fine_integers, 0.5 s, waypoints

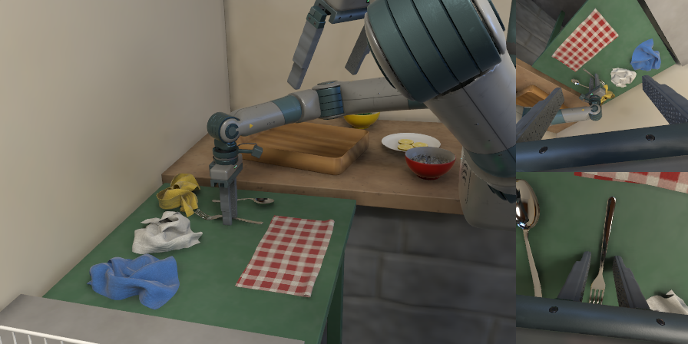R 701 -141 12, 0 0 -100, 0 100 0, 36. L 388 175 491, 39 -27 -88, 58 82 0, 128. Base. Camera 241 1066 694, 27 -88 -39, -96 -28 -4
70145,-14100,1205,17,31388,10,3626,38837,17499,49133,8051,25407,-2065,12800,0,0,0

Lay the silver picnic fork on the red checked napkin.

70208,-14012,1388,21,31392,10,27,38847,17497,49129,8053,25406,-2062,12800,12,-18,-2
